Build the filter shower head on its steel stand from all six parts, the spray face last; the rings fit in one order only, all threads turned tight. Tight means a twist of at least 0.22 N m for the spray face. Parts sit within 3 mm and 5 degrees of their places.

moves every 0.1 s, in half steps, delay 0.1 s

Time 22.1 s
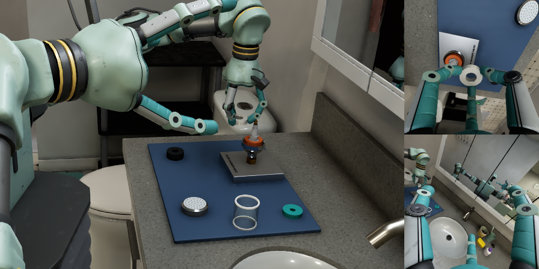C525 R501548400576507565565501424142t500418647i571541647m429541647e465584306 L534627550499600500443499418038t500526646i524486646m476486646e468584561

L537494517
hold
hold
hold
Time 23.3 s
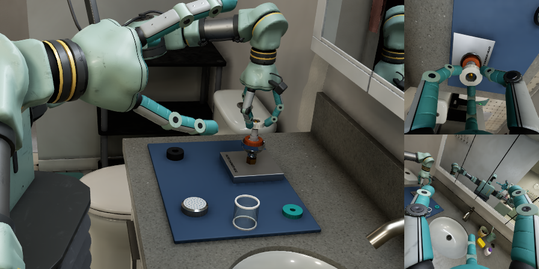C525 R501548400576507565565501424142t500418647i571541647m429541647e465584306 L541635553500600500443500418038t500526646i524486646m476486646e471588560

L498540499
L497530498
L497516498
hold
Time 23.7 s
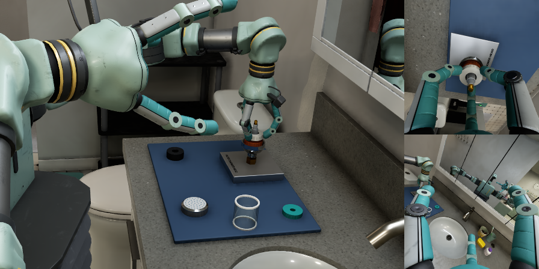C525 R501548400576507565565501424142t500418647i571541647m429541647e465584306 L541641553500600500443500418038t500526646i524486646m476486646e471591560

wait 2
Lt500489496i485508494m514507494
Lt500496499i495503499m505503499
Lt500501500i501500500m499500500
Lt500502500i502499500m498499500
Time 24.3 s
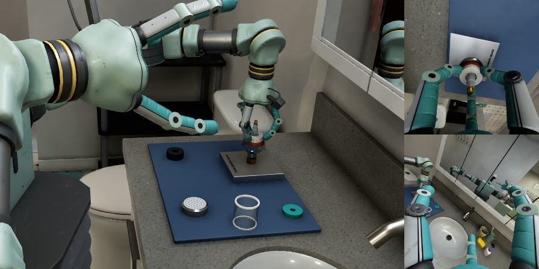C525 R501548400576507565565501424142t500418647i571541647m429541647e465584306 L541641553500600500443500418040t500527647i525486647m475485646e471591560

Lt500503500i502499500m498499500
hold
hold
Lt500502500
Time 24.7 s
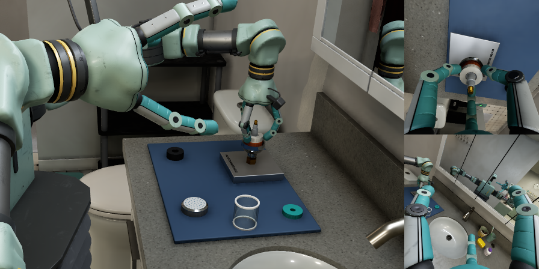C525 R501548400576507565565501424142t500418647i571541647m429541647e465584306 L541642553500600500443500418045t500530647i527485647m474484646e471591560

L497494498t500504500i503498500m497498500
L497474498t500506500i504497500m495498500
L497450498i504497500
L486420501m497499500
L470404504
